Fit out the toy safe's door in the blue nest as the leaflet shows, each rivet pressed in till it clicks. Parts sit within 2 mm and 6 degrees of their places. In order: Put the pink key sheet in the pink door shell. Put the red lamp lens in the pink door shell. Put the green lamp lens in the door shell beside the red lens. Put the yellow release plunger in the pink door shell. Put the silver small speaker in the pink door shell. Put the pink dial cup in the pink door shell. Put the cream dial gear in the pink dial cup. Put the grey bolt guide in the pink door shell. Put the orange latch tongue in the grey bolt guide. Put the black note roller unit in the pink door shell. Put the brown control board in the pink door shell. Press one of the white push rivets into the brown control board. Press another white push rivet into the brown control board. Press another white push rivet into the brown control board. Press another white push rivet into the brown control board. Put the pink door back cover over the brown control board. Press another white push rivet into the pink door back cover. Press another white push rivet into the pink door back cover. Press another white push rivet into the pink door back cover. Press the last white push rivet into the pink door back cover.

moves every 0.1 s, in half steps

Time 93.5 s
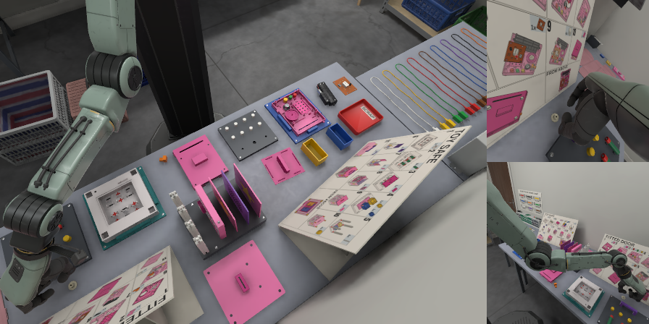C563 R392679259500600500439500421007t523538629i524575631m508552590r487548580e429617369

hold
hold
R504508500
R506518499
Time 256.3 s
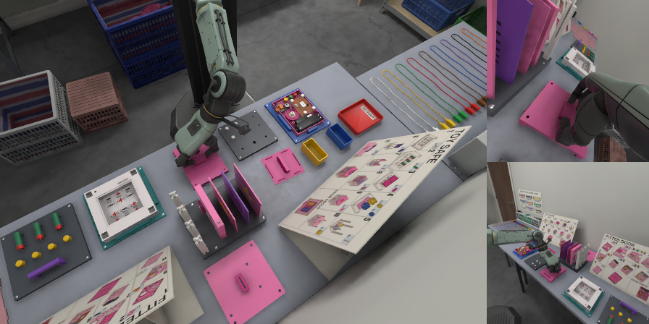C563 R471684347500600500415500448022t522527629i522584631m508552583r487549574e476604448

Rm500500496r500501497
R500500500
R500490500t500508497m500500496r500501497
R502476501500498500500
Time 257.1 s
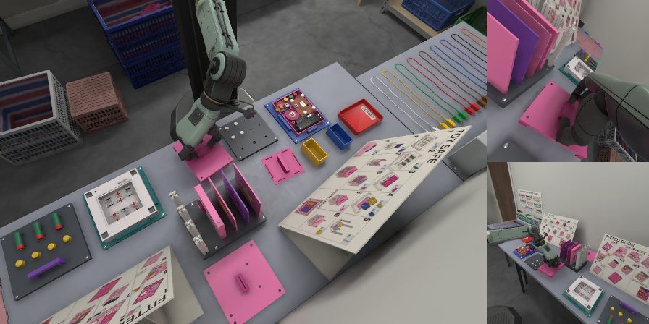C563 R474674350500600500424500435022t522527629i522584631m508553577r487551568e475606454

R533484518500464500500
R533488518500464500500
R531494519500464500500
R531496519500464500500
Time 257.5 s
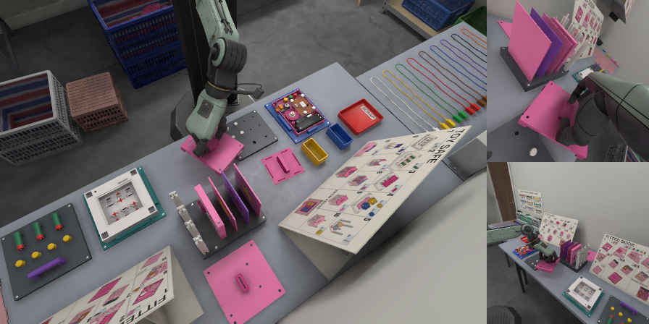C563 R482672354499600500445499416023t522527629i522584631m508554576r487552567e473607463

R532496520498464499500
R532498520499464497500
R532500520501464498500
R532498517500464500500
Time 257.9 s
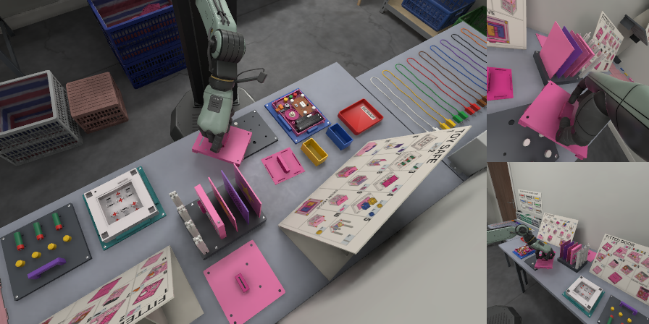C563 R489671358499600500471499404023t522527629i522584631m508554576r487552567e471608470

R532498517500464500500
R532498520501464498500
R532500520499464497500
R531500519499464497500
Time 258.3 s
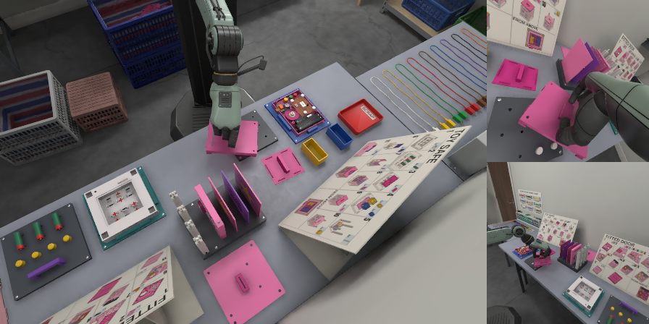C563 R497671362499600499499499400023t522527629i522584631m508554576r487552567e470608475

R531498519501464498500
R531498519501464498500
R531500519501464498500
R532500520501464498500
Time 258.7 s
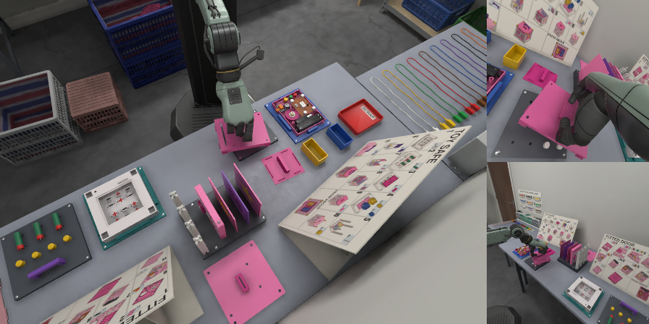C563 R504671366499600499527499404023t522527629i522584631m508554576r487552567e470608477

R533498518501464498500
R532498517501464498500
R532498517501464498500
R531500519501464498500
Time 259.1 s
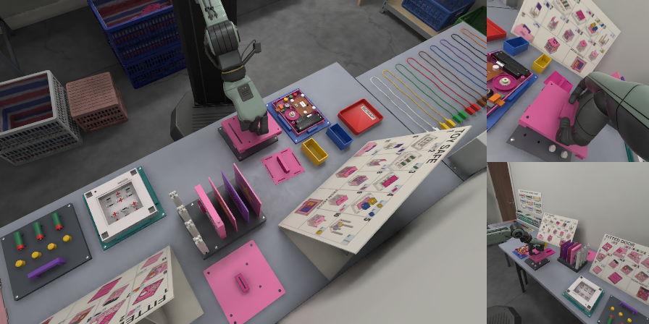C563 R511670370500600499553499415023t522527629i522584631m508554576r487552567e470608477

R531500519501464498500
R532498520501464498500
R532498520501464498500
R533500518501464498500
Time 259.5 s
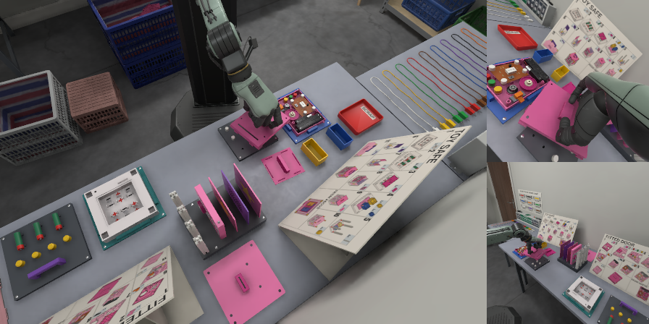C563 R519670374500600499575499433023t522527629i522584631m508554576r487552567e470608475

R532500517502464501500
R531498519502464501500
R532498520501464498500
R532498517501464498500
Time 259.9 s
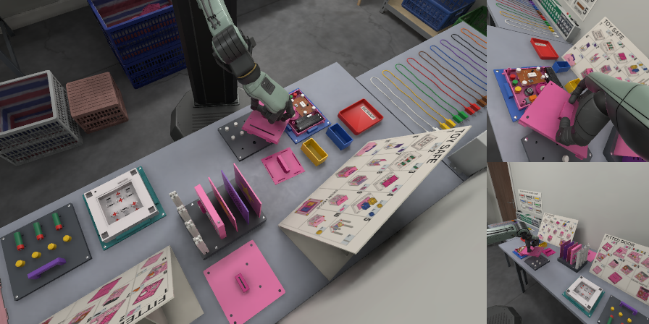C563 R526670378500600499590499457023t522527629i522584631m508554576r487552567e472608470

R531498519503464499500
R532498520503464499500
R533498518501464498500
R532500517500464500500
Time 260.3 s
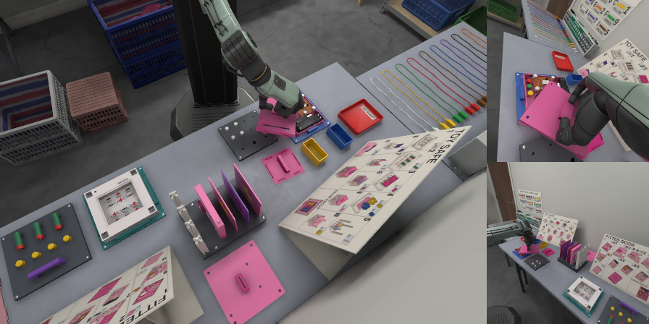C563 R534670382501600499599499484023t522527629i522584631m508554576r487552567e474608464

R532498517500464500500
R531498519501464498500
R532498520501464498500
R532498517502466501500
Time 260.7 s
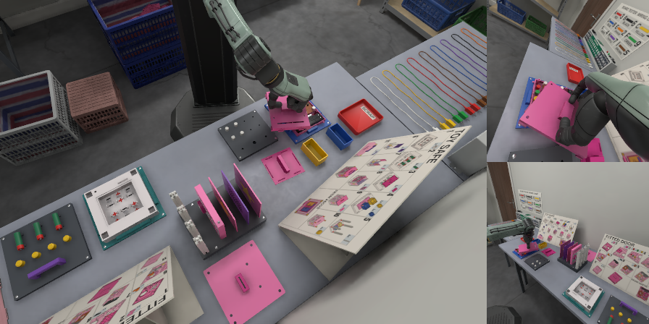C563 R541670386501600499599499513023t522527629i522584631m508554576r487552567e477606458

R532498517502466501500
R533500518501464498500
R532502520501464498500
R531504519500464500500
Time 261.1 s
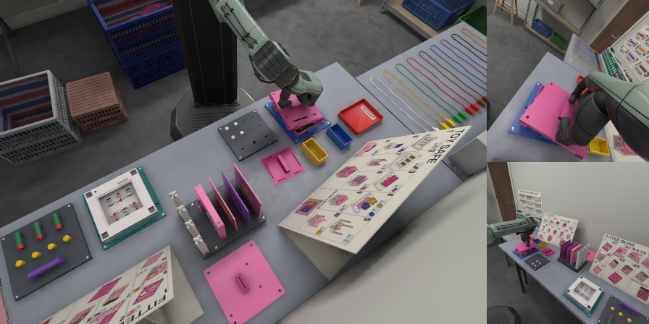C563 R548670390501600499592499540023t522527629i522584631m508554576r487552567e482604451

R526508516500470500500
R519512511500478500500
R512516507503486499500
R503518502
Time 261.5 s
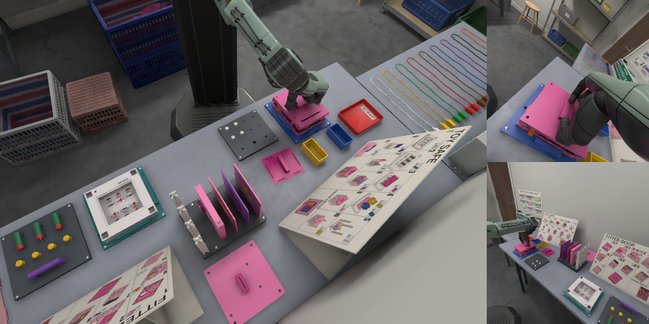C563 R552673393501600500585499553023t522527629i522584631m508554576r487552567e487602446

R500510500500500500500
R500502500
hold
hold
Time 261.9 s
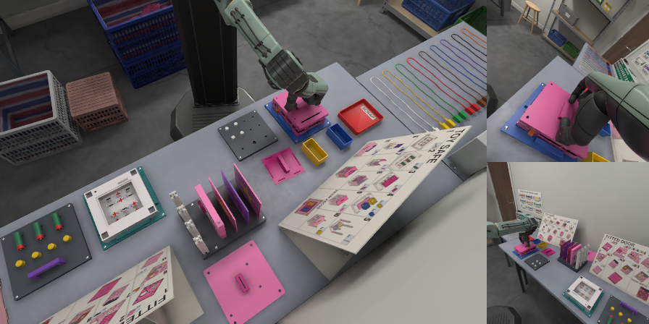C563 R552674393501600500585499553023t522527629i522584631m508554576r487552567e487602446

R500500500502500501500
R500502500
R500504500503500502500
R498506499505500503500
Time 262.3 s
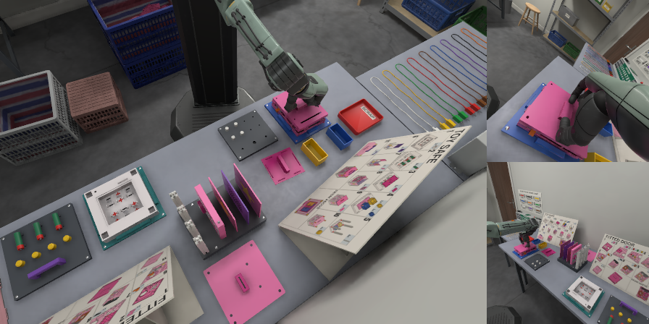C563 R552675393499600502585499553023t522527629i522584631m508554576r487552567e487602445

R499506497
R500506500
hold
hold
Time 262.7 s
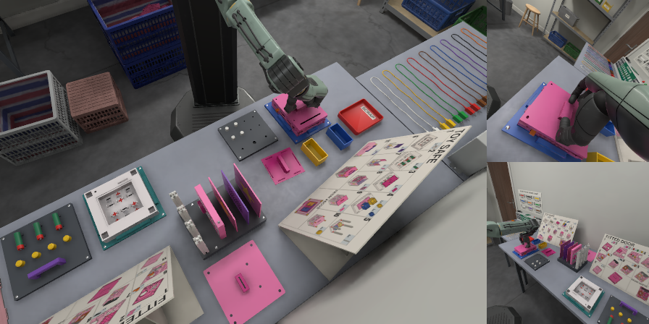C563 R552676393499600503585499553023t522527629i522584631m508554576r487552567e488601444

Rt499508497i502490496
hold
hold
R501502498
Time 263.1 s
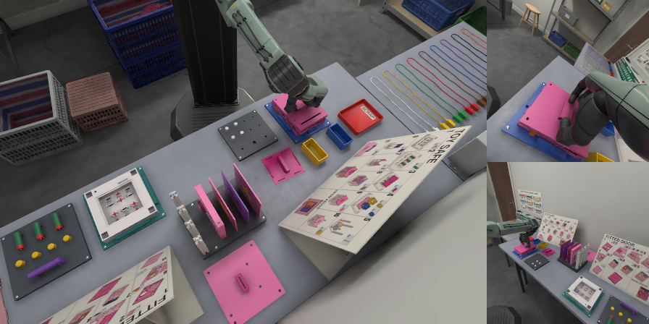C563 R552676393499600503585499553023t522527629i523584631m508554576r487552567e488601444

R499506497
R498508499
R500506500
R500504500
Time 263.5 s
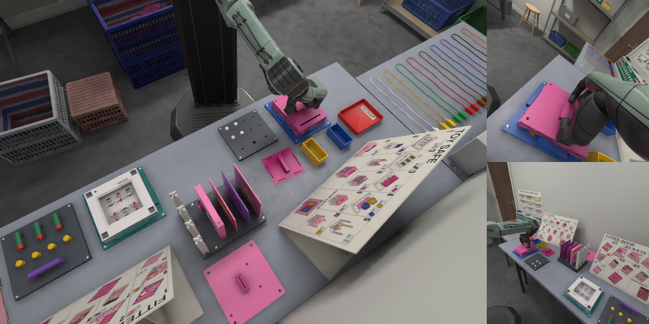C563 R552677392499600503585499553023t522527629i523584631m508554576r487552567e488601443

R500506500
hold
hold
R500498500
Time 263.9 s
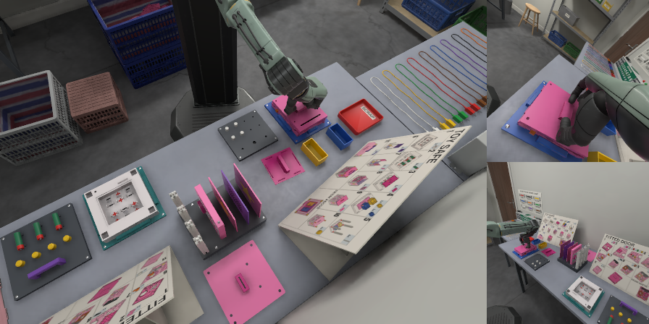C563 R552677392499600503585499553023t522527629i523584631m508554576r487552567e488601443

R500494500
R501490498
R500488500
hold
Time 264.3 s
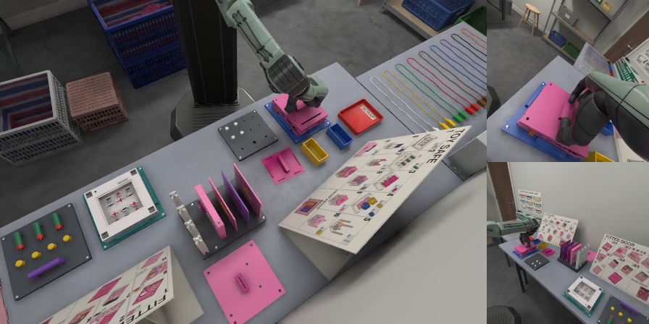C563 R552675392499600503585499553023t522527629i523584631m508554576r487552567e488601443

hold
hold
hold
R500500500502502501500
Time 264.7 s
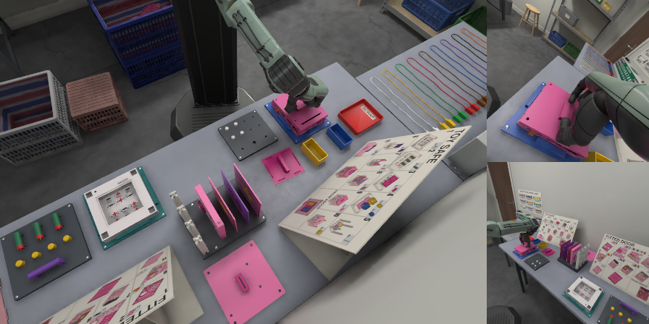C563 R552676392499600503585499553023t522527629i523584631m508554576r487552567e488601443

R500502500503504502500
R498504499502504501500
R498508499502504501500
R500508500
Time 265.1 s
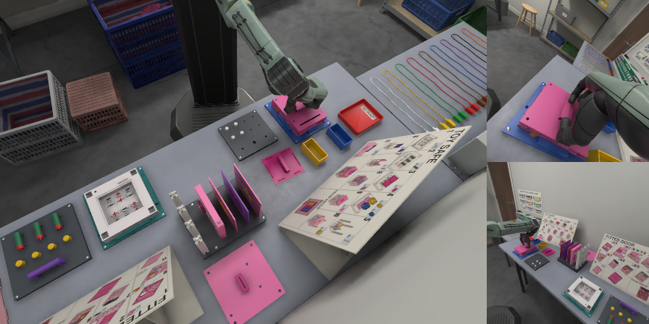C563 R552677392498600505587499550023t522527629i523584631m508554576r487552567e488601443

R500508500
R500506500
R500504500
R500502500
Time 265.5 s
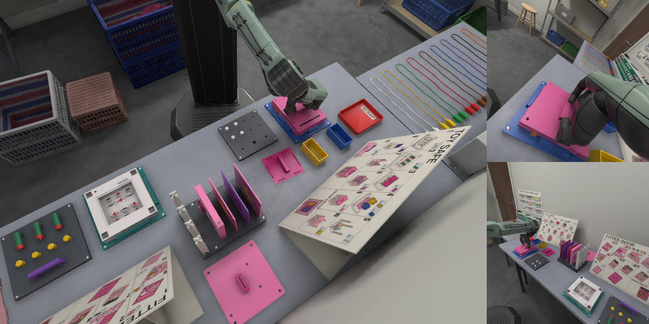C563 R552678392498600505587499550023t522527629i523584631m508554576r487552567e489601442

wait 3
Rt500504499i500495498
Rt500500499i500499500
Rt500499500i500501500
hold
Rt500498500i500502500
Rt500497500i499504500m500499504r500498504
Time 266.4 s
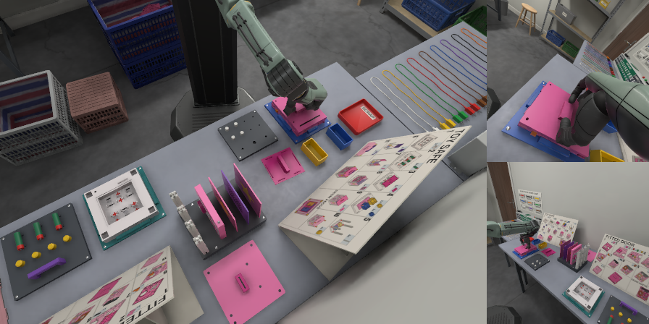C563 R552678392498600505587499550024t521526629i523585631m508554576r487552567e489601442

Rt500498500m500500507r500497507
Ri499502499m500500507r500497508
Rm500500507r500499507
R500496500m500499506r500500505
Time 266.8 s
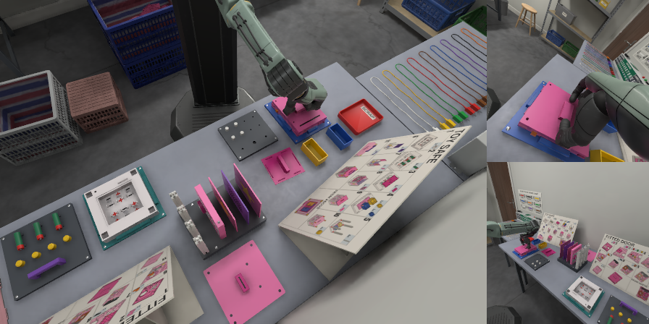C563 R552678392498600505587499550028t521524629i522588631m508553584r487548576e489601442

R500490500m500499505
R499484502m500500503r500500502
R500478500
R502472497
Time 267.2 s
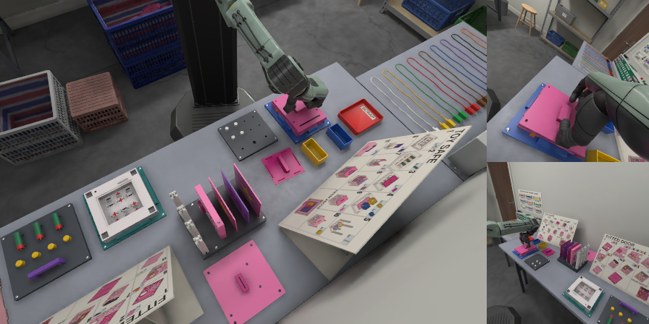C563 R552675392498600505587499550027t521524629i522588630m508552589r487548579e488601443

R504470493
R506470490
R506476490
R503488495
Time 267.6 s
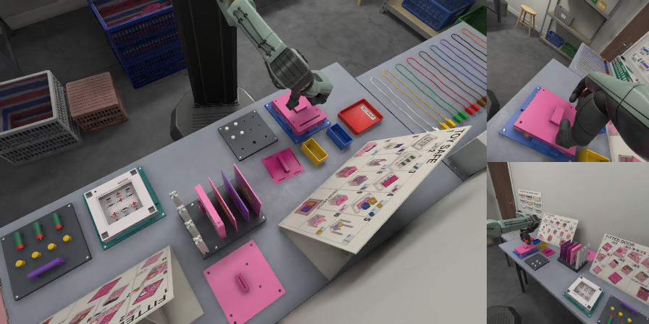C563 R553668391498600505587499550027t521524629i522588630m508553589r487548579e489601442

hold
hold
R483502494500504500500t501502500i500498500
R462504489500510500500t501506500i501495500
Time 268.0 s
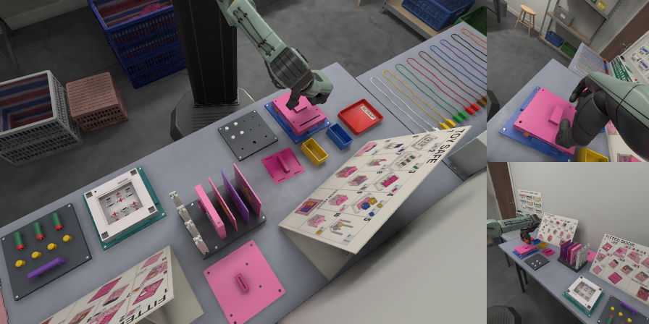C563 R552668390498600505587499549027t522524629i522588630m508553589r487548579e488601442

R443506486498516499500t501509499i501492500
R426506483497520501500t500511499i501490500
R415508478497522501500t500509500i501495500
R408510474497524501500i501495500
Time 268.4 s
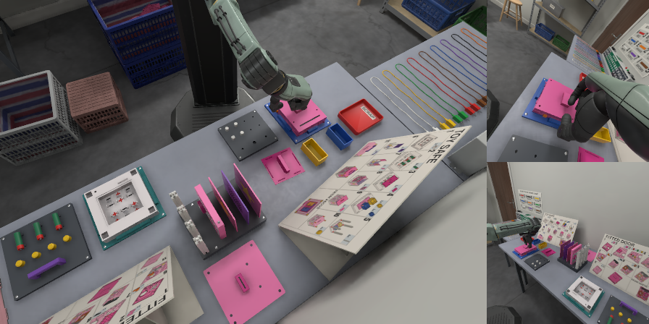C563 R536669386499600504593499536010t522536629i523578630m508553589r487548579e480604448

R405510475497524501500t500494500i500498500
R405508475497524501500t500496499i500495499m500500497r500500498
R405508475497524501500t500498500i500499500m499500500r500500501
R407510476496524502500t500503500m500500501r500500501
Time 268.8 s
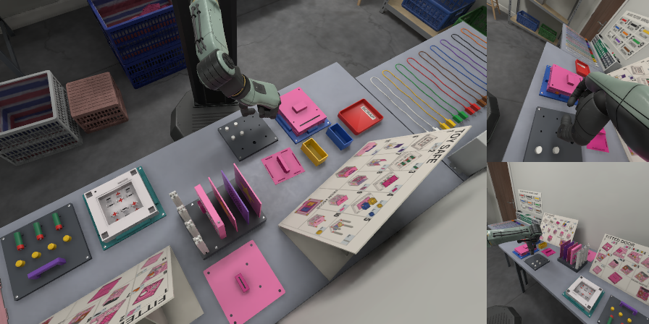C563 R515671381501600502598499517011t522533628i524574630m508552588r487548579e473606454

R419510476496522502500t500504500r500500501
R434512481496518502500t500501499i500498499
R458516488498512503500t500503498i500495498m500500497r500500497
R480516495t500502500i500500501m499500500r500500499
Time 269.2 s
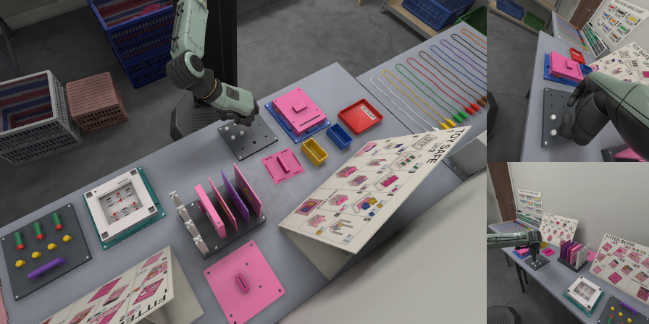C563 R500674377500600500600500503007t522536628i524573630m508552589r487548579e470606456

R492510498i500499500m499500500
Ri500503501m500500502r500500502
R501500498500500500500
hold
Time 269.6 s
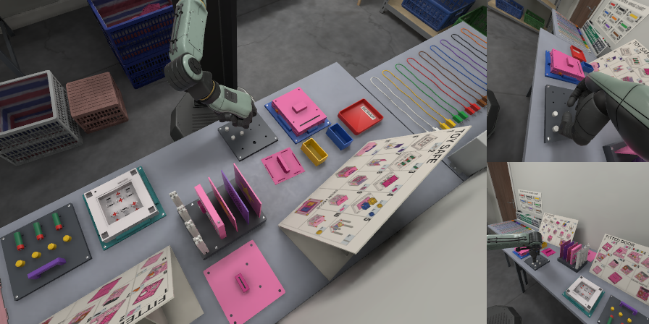C563 R499675377500600500600500503006t523538628i524574630m508552589r487548580e470606455

R500502500
R500510504
R501518510
R500526512
